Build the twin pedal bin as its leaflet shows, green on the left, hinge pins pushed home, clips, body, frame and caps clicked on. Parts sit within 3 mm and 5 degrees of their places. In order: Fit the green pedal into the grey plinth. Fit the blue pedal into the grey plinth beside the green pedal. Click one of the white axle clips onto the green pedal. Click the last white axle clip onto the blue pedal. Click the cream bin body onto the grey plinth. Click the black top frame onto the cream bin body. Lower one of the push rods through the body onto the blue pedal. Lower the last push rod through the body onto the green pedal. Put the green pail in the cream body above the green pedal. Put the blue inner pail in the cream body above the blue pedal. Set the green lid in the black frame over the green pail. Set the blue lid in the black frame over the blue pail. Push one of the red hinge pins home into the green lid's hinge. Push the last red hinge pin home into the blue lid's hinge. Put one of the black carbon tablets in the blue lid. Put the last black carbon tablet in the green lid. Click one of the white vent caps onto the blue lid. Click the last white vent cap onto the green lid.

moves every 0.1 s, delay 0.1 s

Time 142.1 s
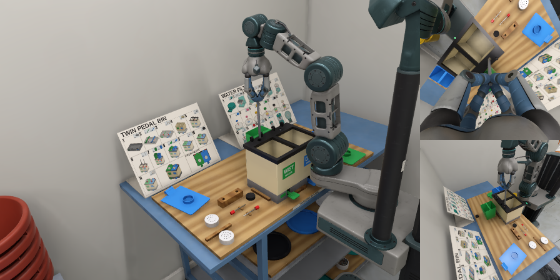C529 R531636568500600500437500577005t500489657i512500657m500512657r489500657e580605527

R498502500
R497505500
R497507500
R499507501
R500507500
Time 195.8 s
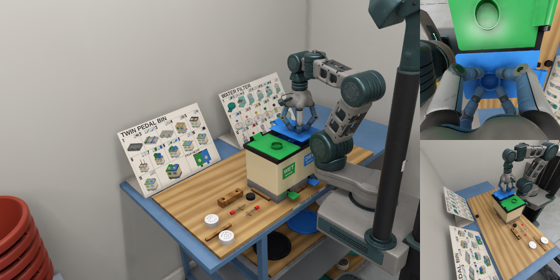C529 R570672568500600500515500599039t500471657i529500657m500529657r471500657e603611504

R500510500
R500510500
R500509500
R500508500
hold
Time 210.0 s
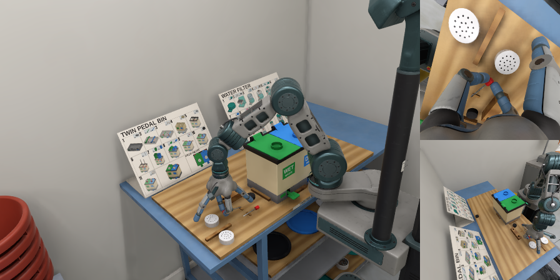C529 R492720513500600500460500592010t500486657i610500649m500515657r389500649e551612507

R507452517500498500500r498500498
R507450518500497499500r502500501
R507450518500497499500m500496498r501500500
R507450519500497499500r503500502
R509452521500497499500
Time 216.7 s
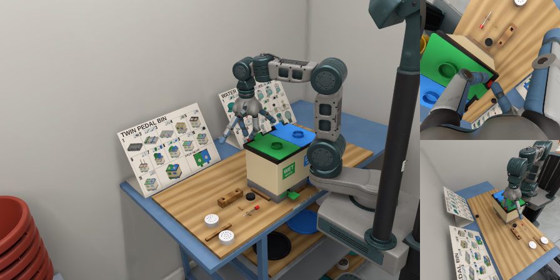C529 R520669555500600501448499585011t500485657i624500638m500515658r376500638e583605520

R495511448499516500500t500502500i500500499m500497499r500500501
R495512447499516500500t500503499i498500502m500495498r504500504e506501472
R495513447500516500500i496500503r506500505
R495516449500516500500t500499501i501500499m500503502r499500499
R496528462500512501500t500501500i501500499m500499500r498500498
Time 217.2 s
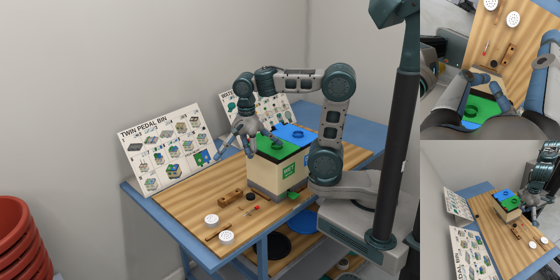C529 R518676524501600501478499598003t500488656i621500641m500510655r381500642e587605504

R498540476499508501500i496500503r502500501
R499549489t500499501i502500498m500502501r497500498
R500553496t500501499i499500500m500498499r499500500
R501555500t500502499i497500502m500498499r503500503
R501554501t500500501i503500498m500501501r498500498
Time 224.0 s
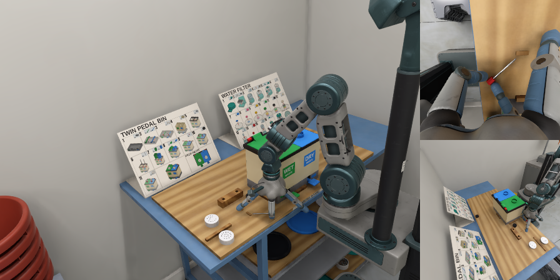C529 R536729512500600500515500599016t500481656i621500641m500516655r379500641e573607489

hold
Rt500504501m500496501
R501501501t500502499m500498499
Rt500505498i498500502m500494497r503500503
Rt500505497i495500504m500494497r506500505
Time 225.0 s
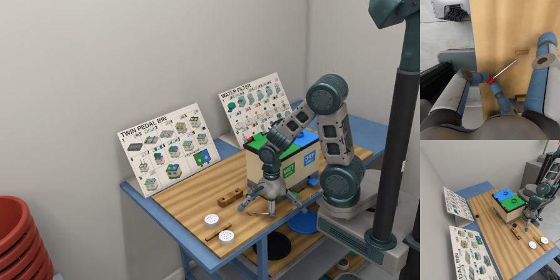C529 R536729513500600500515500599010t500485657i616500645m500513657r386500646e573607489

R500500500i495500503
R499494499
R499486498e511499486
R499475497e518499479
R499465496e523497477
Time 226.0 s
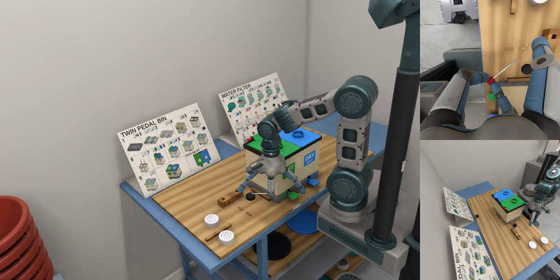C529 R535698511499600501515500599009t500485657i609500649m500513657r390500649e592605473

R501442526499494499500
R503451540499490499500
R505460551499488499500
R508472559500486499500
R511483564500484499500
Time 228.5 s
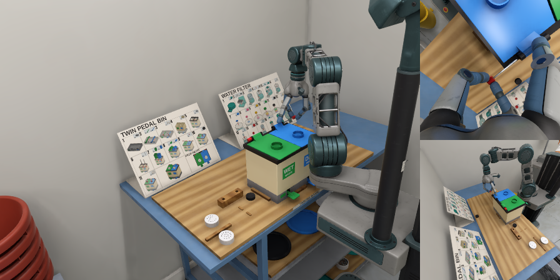C529 R574678607493600493430500572009t500485657i609500649m500513657r390500649e585608542

hold
R499499498
R498499497500501500500
R497499497
R496500497
R496500497
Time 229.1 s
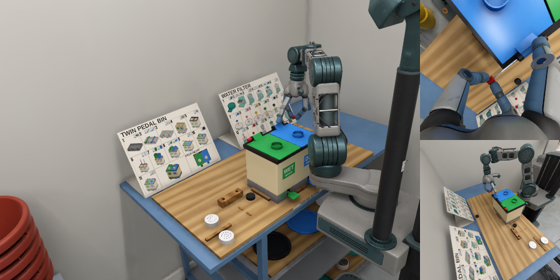C529 R573677606493600493431500573009t500485657i609500649m500513657r390500649e585608541

R496500497
hold
hold
hold
R496500497
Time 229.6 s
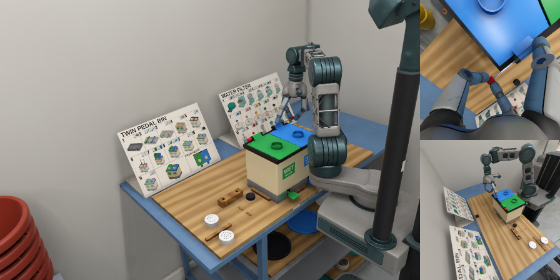C529 R572677605493600493431500572009t500485657i609500649m500513657r390500649e585608540

R492500493
R489500491
R489500491
R488500491
R488500491
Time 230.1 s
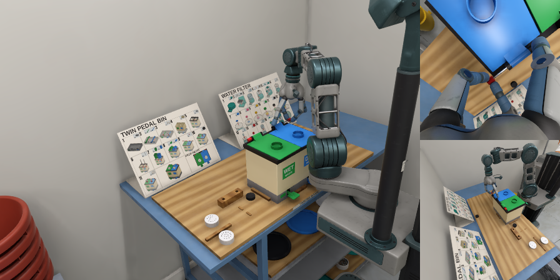C529 R567677601493600493431500573009t500485657i609500649m500513657r390500649e583607536

R488500491
R489500491
R489500492
R491500493
R494500495
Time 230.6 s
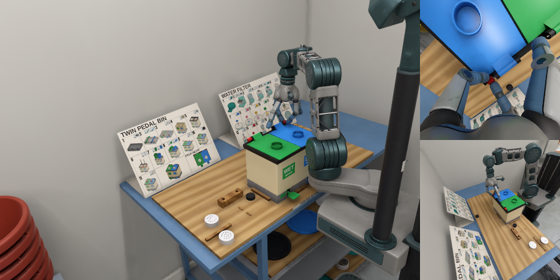C529 R561677597493600493431500572009t500485657i609500649m500513657r390500649e581607532

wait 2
Rt500502499m500497499r501500500
Rt500501500m500499500r501500500
Rt500499500m500501500r499500500
R500500500t500497500m500503500r499500500
Rt500496500m500504500
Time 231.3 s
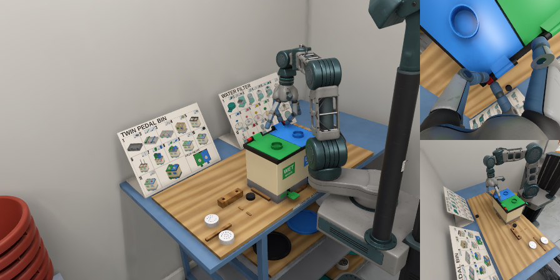C529 R561677596493600493431500573011t500484657i609500649m500514657r389500649e581607532

hold
Ri506500496m500503500r495500496
Ri509500494m500502500r491500493
Ri509500494m500502500r489500492
Rt500499500i508500494r491500493
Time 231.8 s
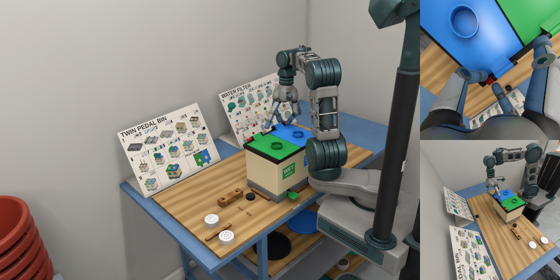C529 R561677596493600493431500572019t500481657i614500646m500518657r386500646e581607532

Ri507500494r494500495
hold
hold
R500495500502500498500r499500499
R500489500504500496500
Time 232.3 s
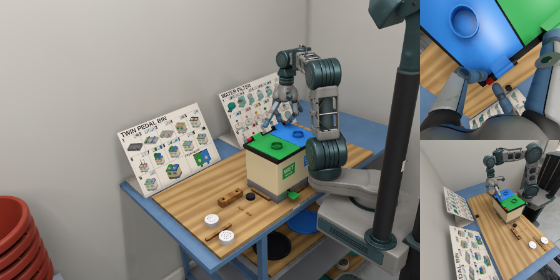C529 R561677596493600493431500573021t500480657i623500638m500520657r377500639e581607531

R499486500505500495500e488502484
R499486499505500495500
R499491498
hold
hold
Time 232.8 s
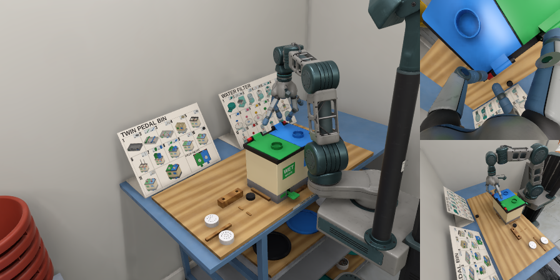C529 R561672596499600500431500572021t500480657i624500638m500520657r376500638e577607526

R499500500500500499500
hold
hold
hold
Rt500496502i499500501m500504502r501500501
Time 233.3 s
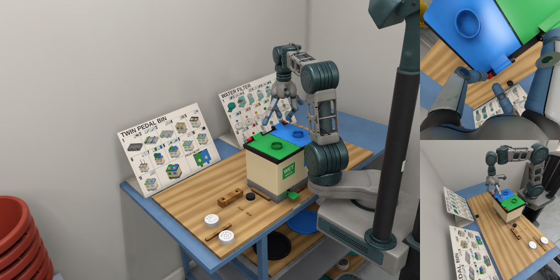C529 R561672596500600500431500572021t500480657i624500638m500520657r376500638e577607526

Rt500479506i492500506m500522506r508500506
Rt500456507i481500514m500548507r519500514
Rt500440501i474500517m500563501r526500517
Rt500449495i476500514m500556495r523500514
Rt500467492
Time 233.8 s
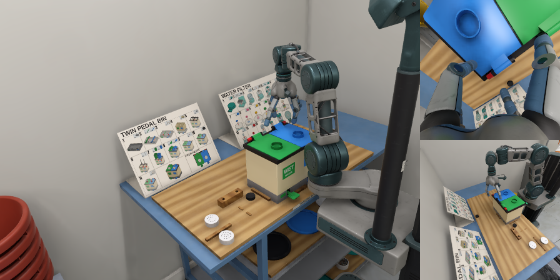C529 R561672596500600500431500572121t500429664i605500652m500569664r395500652e577607526

Rr508500503
Rm500506497
hold
R500500501
R499500503
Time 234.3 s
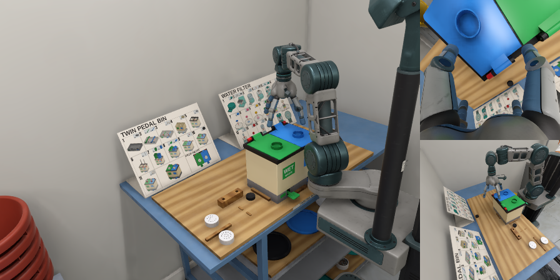C529 R561672596500600500431500572161t500407657i594500657m500593658r407500658e577607526

R496499506
R493499509
R490498513e502500515
R489499516e503500520
R488499520e503501522
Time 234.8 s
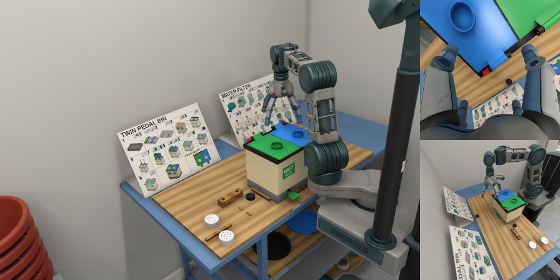C529 R557671600501600500431500572161t500406657i593500657m500594657r407500657e577608532

R486498520e503501524
R486497520e505501526
R488498521e507502526
R489498520e508503525
R490498517e509502524
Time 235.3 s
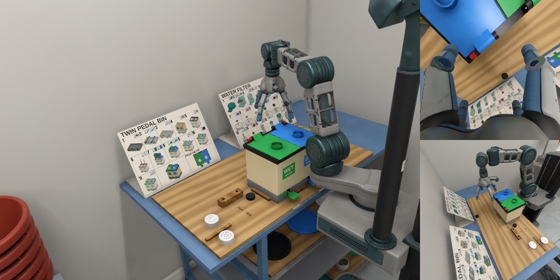C529 R550670611501600500431501573161t500406657i593500657m500594657r407500657e578609546

R491498514e510502521
R493498512e510502519
R494498510e510502517
R496498508e510502514
R497499505e509502511
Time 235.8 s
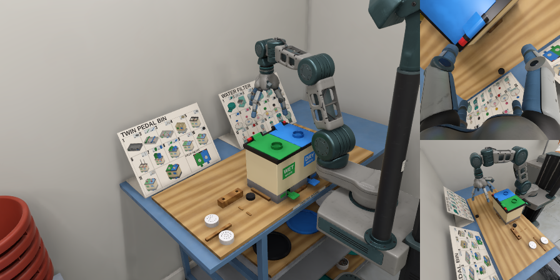C529 R546669617500600500431500573161t500406657i593500657m500594657r407500657e582610556

R498499503e507501507
Re505500505
hold
R500500501
hold
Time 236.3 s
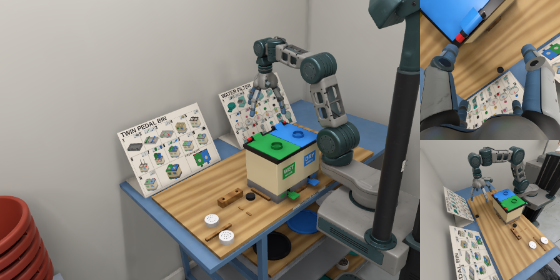C529 R545669618500600500431500572161t500406657i593500657m500594657r407500657e584610558

hold
hold
R495507507t500511500i490500500m500490500r510500500
R491513513t500513500i488500500m500487500r512500500
R492512511t500512500i488500500m500488500r512500500
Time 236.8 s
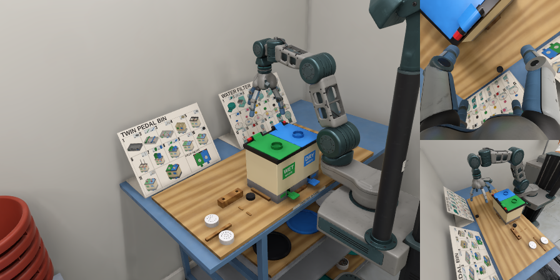C529 R544671620500600500431500573158t500412658i589500658m500589658r411500658e584611559

Rt500512500i489500500m500489500r511500500
R500499500501500501500t500513500i489500500m500489500r511500500
Rt500512500i489500500m500489500r511500500
Rt500512500i489500500m500489500r511500500
Rt500512500i489500500m500489500r511500500
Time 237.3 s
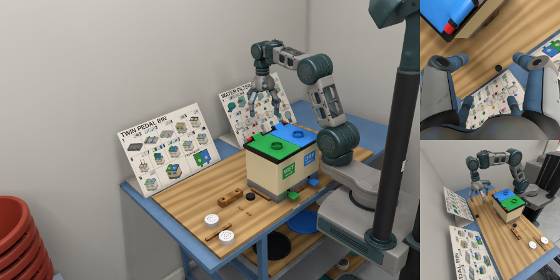C529 R542673622500600500431500572118t500433657i570500658m500570658r430500658e582612562

R501500499t500512500i489500500m500489500r511500500
Rt500512500i489500500m500489500r511500500
Rt500512500i489500500m500489500r511500500
Rt500512500i489500500m500488500r511500500
Rt500512500i488500500m500488500r512500500
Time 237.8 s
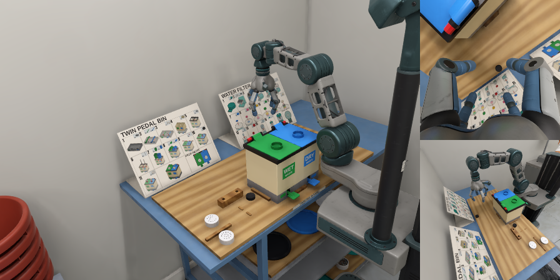C529 R542673622500600500431500572084t500452657i555500658m500555658r446500658e582612561

Rt500512500i488500500m500488500r512500500
Rt500512500i487500500m500488500r513500500
Rt500505500i487500500m500487500r513500500
Rt500505500i488500500m500488500r512500500
Rt500504499i495500498m500495498r506500498
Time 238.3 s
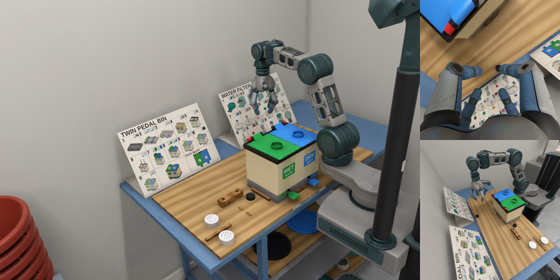C529 R542673622500600500431500572054t500465658i539500658m500539658r462500658e582612561

Rt500502500i495500500m500496500r504500500
R499502501t500503499i495500498m500495498r505500498
R496511505t500501500i498500500m500498500r502500500
R493522510t500503499i496500498m500495498r505500498
R491534514t500498501i501500501m500501501r499500501
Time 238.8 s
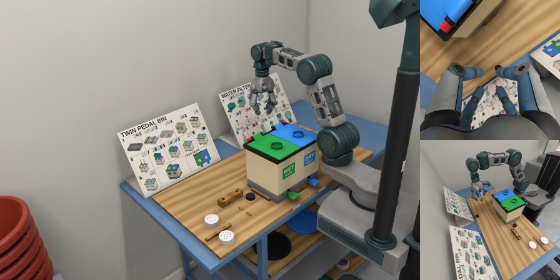C529 R541677624500600500431500572043t500470657i531500657m500532656r469500657e581614564

R490542515t500498501m500501501
R489546516
R488548516
R488548516
R489547516
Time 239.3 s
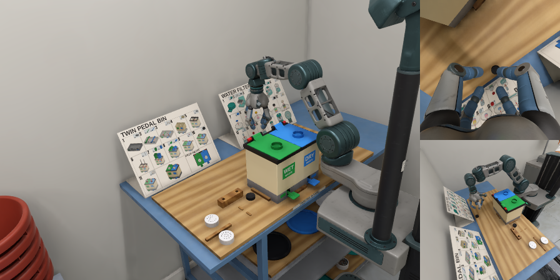C529 R536698631500600500431500572046t500468658i533500658m500532657r468500658e576620571

R490544515
R491539514
R493530511
R495522508
R497512504
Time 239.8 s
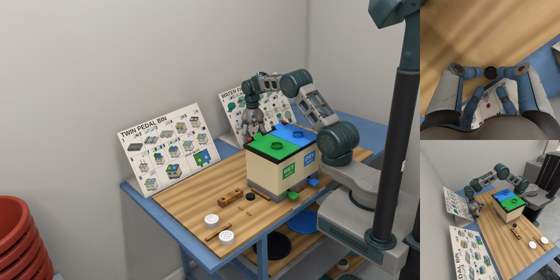C529 R531719638500600500431500572046t500468658i533500658m500533657r468500658e569632581

R499504502
hold
hold
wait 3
R500510499
R501521499
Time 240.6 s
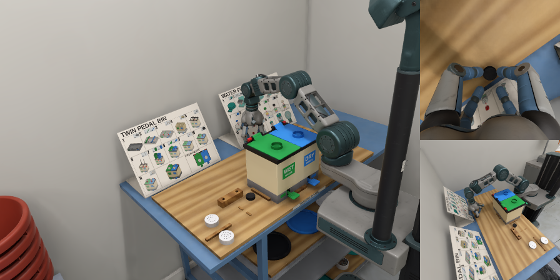C529 R531720638500600500431499572046t500468658i533500658m500533657r468500658e569633581

R501523500
R500517500
R500509500
hold
hold
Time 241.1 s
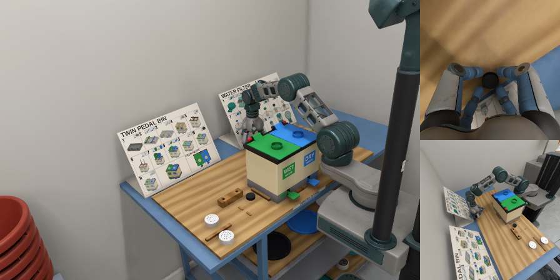C529 R531729638500600500431500572046t500468658i533500658m500533657r468500658e568636583

Rt500506500i495500500m500495500r505500500
hold
Rt500506500i495500500m500495500r506500500
Rt500506500i495500500m500495500r506500500
Rt500506500i495500500m500495500r505500500
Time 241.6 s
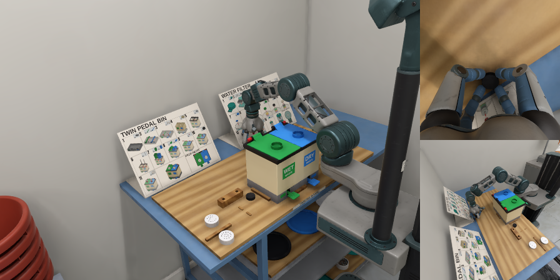C529 R531729638500600500431500572035t500474658i528500658m500528658r473500658e568636583

Rt500502499i499500499m500499499r501500499
Rt500504497i494500497m500494497r506500497
Rt500508496i489500495m500488495r512500495
Rt500510496i485500494m500484494r515500494
Ri486500494m500485494
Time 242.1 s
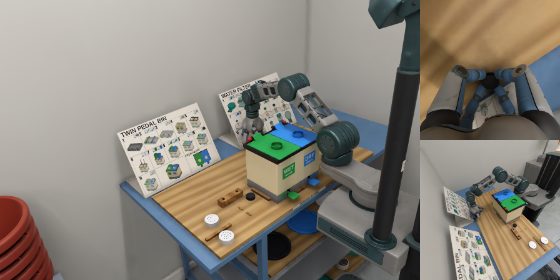C529 R531729638500600500431500572032t500476657i526500657m500527657r475500657e568636583

Rr514500494
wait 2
R500490499
R501480497
R505469491
R509464485
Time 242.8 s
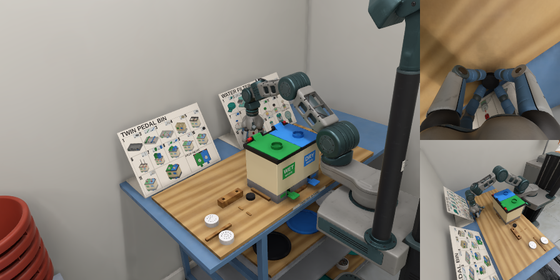C529 R531723637500600500431499572032t500476657i526500657m500527657r475500657e569631580

R512460479
R514458474
R515457472
R515457472
R515457472
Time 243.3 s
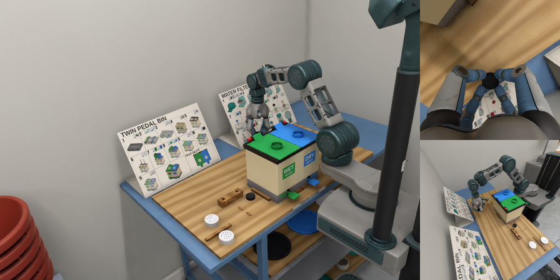C529 R538702626499600501431499572032t500476657i526500657m500527657r475500657e578616566

R515457472
R516457472
R516457472
R516457471
R516459470
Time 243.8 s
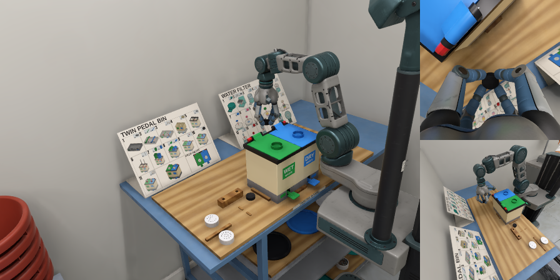C529 R546680611499600501431499573032t500476657i526500657m500527657r475500657e588607550

R519467465
R521476461
R523487456
R524495454
R526500453
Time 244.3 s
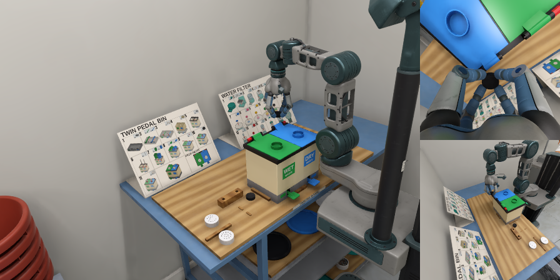C529 R556667594499600501431498573032t500476657i526500657m500527657r475500657e598605535

R526502454
R524504457
R520506462
R514510473
R508513485
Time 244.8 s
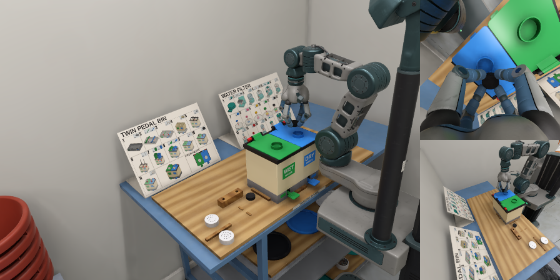C529 R569669571499600501431498573032t500476657i526500657m500527657r475500657e614611512

R503510494500499500500
R501504498
hold
hold
Ri487501495r514501494
